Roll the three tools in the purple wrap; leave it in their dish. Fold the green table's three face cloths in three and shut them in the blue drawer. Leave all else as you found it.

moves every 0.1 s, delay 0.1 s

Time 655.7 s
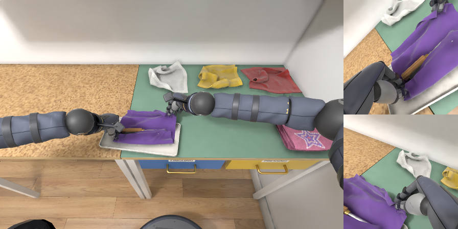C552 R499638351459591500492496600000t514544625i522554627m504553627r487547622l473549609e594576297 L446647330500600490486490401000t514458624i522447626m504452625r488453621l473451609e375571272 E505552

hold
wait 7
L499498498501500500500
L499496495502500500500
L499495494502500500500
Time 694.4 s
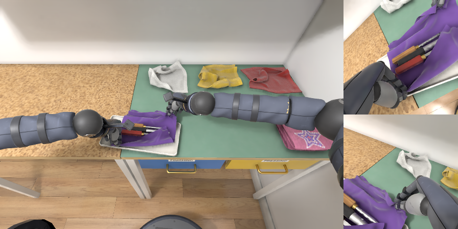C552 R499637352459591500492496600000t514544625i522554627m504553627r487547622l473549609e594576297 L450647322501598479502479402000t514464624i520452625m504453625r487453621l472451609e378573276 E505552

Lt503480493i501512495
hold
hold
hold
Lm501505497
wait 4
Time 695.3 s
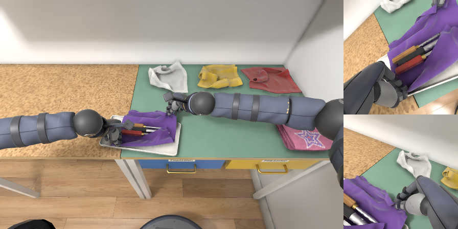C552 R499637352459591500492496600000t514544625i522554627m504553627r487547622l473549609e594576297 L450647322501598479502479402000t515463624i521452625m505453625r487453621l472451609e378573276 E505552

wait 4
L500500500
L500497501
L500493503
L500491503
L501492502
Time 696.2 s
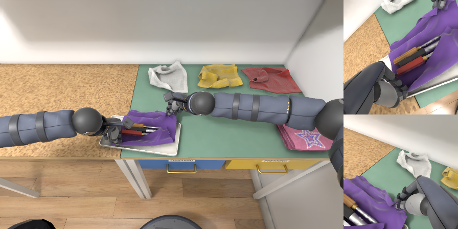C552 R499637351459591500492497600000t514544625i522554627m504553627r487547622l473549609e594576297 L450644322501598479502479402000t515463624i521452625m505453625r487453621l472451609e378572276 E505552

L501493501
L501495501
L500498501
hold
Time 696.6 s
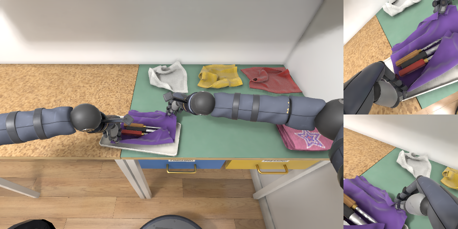C552 R499637351459591500492496600000t514544625i522554627m504553627r487547622l473549609e594576297 L450642323501598479502479402000t515463624i521452625m505453625r487453621l472451609e378572276 E505552

hold
L500495504499501500500
L500490508498502499500
L501489511497503499500
L501490512497502500500
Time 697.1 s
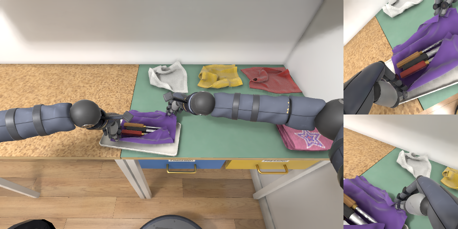C552 R499637351459591500492496600000t514544625i522554627m504553627r487547622l473549609e594576297 L450640325501597477500477403000t515463624i521452625m505453625r487453621l472451609e378570277 E505552

L501492513497502500500
L501493514497502499500
L502495515497502499500
L501497515497502499500
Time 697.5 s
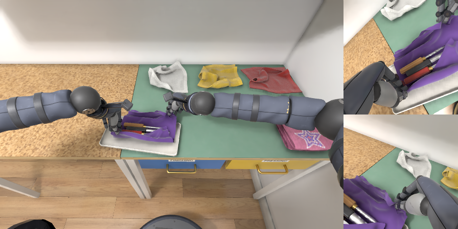C552 R499637351459591500492496600000t514544625i522554627m504553627r487547622l473549609e594576297 L451636331501596472497472404000t515463624i521452625m505453625r487453621l472451609e380570280 E505552

L501499515497502499500e506496509
L501501515497502499500
L502502515497502499500
L502503515497502499500
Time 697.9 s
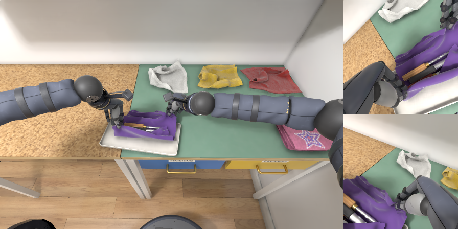C552 R499638352459591500492496600000t514544625i522554627m504553627r487547622l473549609e594576297 L451637337502594467493467406000t515463624i521452625m505453625r487453621l472451609e383569285 E505552

L501505514497502500500
L501507513497502500500
L501508512497501499500
L501510512497501499500
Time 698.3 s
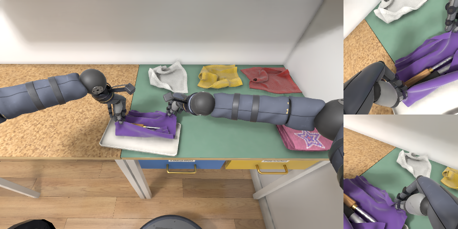C552 R499638351459591500492496600000t514544625i522554627m504553627r487547622l473549609e594576297 L452639343501593463490463408000t515463624i521452625m505453625r487453621l472451609e387571288 E505552

L502511511497501500500
L501511509498500500500
L501507505
hold
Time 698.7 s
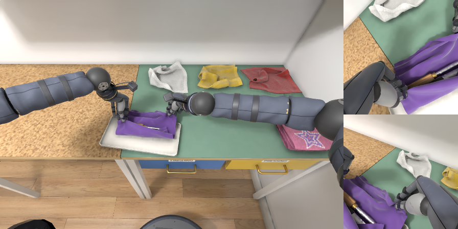C553 R499638351459591500492497600000t514544625i522554627m504553627r487547622l473549609e594576297 L452643348502591459489459409000t515463624i521452625m505453625r487453621l472451609e390573291 E505552

hold
hold
hold
L500501502
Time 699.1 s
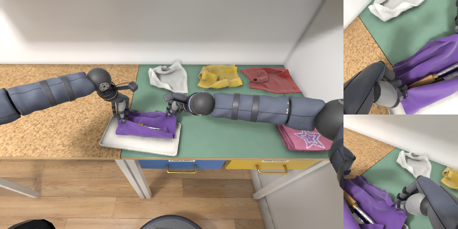C552 R499638351459591500491496600000t514544625i522554627m504553627r487547622l473549609e594576297 L452644348502591459489460409000t515463624i521452625m505453625r487453621l472451609e390573291 E505552

L500502504
L501502504
L501502503
L500503503
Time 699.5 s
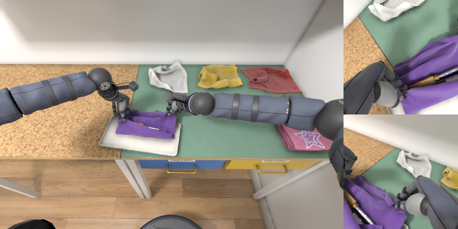C552 R499638351459591500492496600000t514544625i522554627m504553627r487547622l473549609e594576297 L453644349502591459489459409000t515463624i521452625m505453625r487453621l472451609e391574292 E505552

L500504503
hold
hold
hold
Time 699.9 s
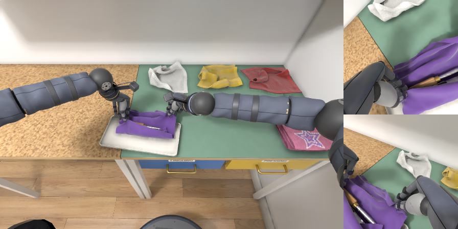C552 R499638352459591500492496600000t514544625i522554627m504553627r487547622l473549609e594576297 L453645350502591459489459409000t515463624i521452625m505453625r487453621l472451609e392574293 E505552

Lt502483494i499510496m499504498r500499501l500499500
Lt501492497i500500499m499496499r500492501l499494501
Lt500503499i500490501m499489499r500490500l500487501
Lt500507500i500486501m500488500r500487500l501489500
Lt501508501i500485500m500488501r500490500l501490500
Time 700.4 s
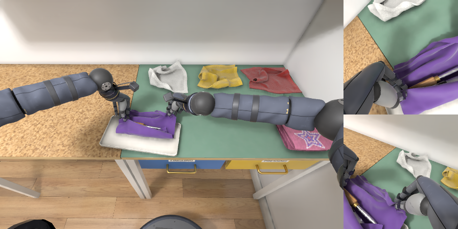C552 R499638351459591500492496600000t514544625i522554627m504553627r487547622l473549609e594576297 L453646350502591459489460409006t515465623i521444626m504443624r487443622l472440610e392574292 E505552

Lt500505501i500492499l500494499
hold
Lm500496501
L500500500499500500500m500496502
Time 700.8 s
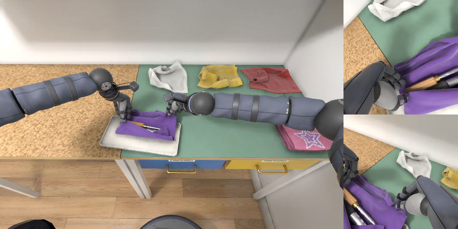C552 R499638352459591500492496600000t514544625i522554627m504553627r487547622l473549609e594576297 L453645350502591459489460409017t515470624i521437625m504439624r487436622l472434609e392574293 E505552

Lt500499500i500499501m500495502
L500500500
L500500500
L500499500m500495502
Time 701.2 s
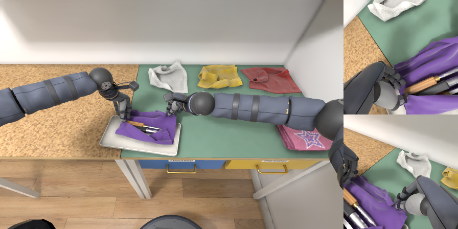C552 R499638352459591500492496600000t514544625i522554627m504553627r487547622l473549609e594576297 L453645350502591459489459409017t515470624i521436626m504438625r487436622l472434609e392574293 E505552

hold
hold
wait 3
L500495502t500505500i500496500m499491501r500495500l501495500
L500489504502500500500m499490500
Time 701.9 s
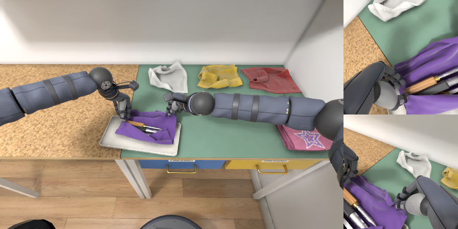C552 R499638352459591500492496600000t514544625i522554627m504553627r487547622l473549609e594576297 L453645350502591458489459409018t515469624i521436626m504437626r487436622l472434609e392574293 E505552

L500486506507501500500
L501488506512502500500m500501499l500499500
L502490508515502500500m501504500
L503493510516502500500
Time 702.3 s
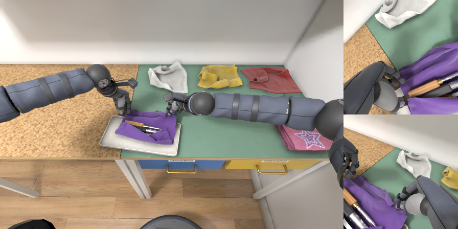C552 R499638351459591500491497600000t514544625i522554627m504553627r487547622l473549609e594576297 L453639353501596470488471405029t515474624i521432626m503429625r487432622l473429609e389572290 E505552

L503497511515503499500e495499495
L503500511513503499500
L503501512513502500500
L503501511512502500500
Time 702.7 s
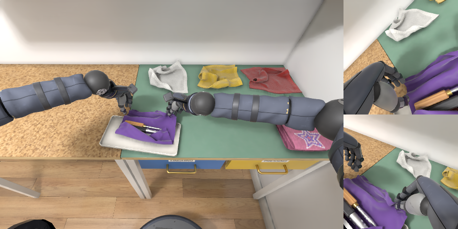C552 R499638351459591500492496600000t514544625i522554627m504553627r487547622l473549609e594576297 L454638358501599489484490402028t515474624i521432626m504431626r487432622l473429609e388572289 E505552

L502501507507501500500
hold
L501500500501500500500
hold
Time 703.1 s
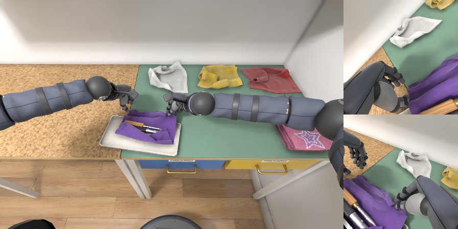C552 R499638351459591500492496600000t514544625i522554627m504553627r487547622l473549609e594576297 L455639362500600501483501401028t515474624i521432626m504431626r487432622l473429609e388574288 E505552

hold
R504501502499497502500 L508497493498500500500t500496500i500504500m500504500r500504500l500504500
R507502505499494504500 L518494487496500500500t501495499i500504499m500502499
R509502506498492505500 L523493485495500500500t500497500i500503500m500503500l500502500
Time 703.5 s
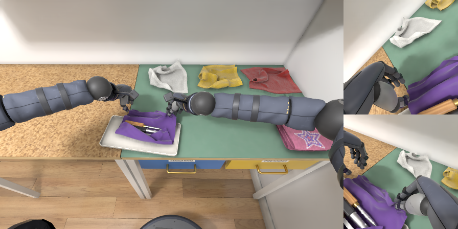C552 R501638352458591498489497599000t514544625i522554627m504553627r487547622l473549609e596575296 L457638360501600499483499402023t515472624i521434626m504433626r487434622l473431609e389574289 E505552

R509502506498492505500 L523494484494500499500t501495499i499504499m500502499l500501500
R508502505499493505500 L523495484495500499500t500500501i499500500m500502500
R507503504499493505500 L523497485495500500500i500499500
R507503504498493505500 L524498485495500500500e513499512
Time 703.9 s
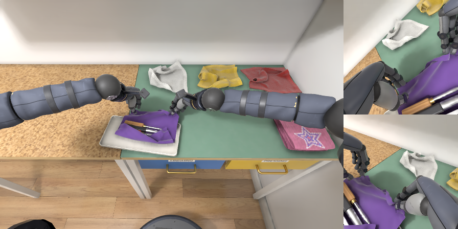C552 R504639354452587490477498597000t514544625i522554627m504553627r487547622l473549609e598572296 L467636353501600492483492402018t515469624i520437625m504436625r487435622l473433609e393575293 E505552

R508503505498493504500 L525499486495500499500t500501500
R507504504497494504500e495484506 L525501486495500499500
R506504504498495504500e497492503 L525502485495501499500
R506504505499495503500e501510498 L524502486496501499500
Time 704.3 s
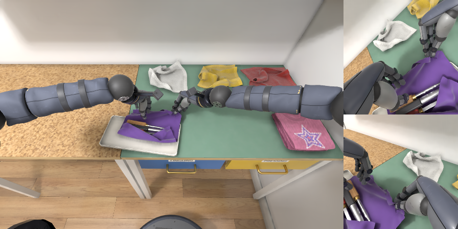C552 R506641356447583482468500595000t514544625i522554627m504553627r487547622l473549609e597566298 L478635346502599484482485403020t515471625i521436625m504436625r487435622l473433609e399575298 E505552

R506504504498495504500e505526492 L523501488496500500500
R505504501498495504500 L521503490495500500500
R503502500499496503500 L518503492496500500500
R501502500500497501500 L515505493497500500500
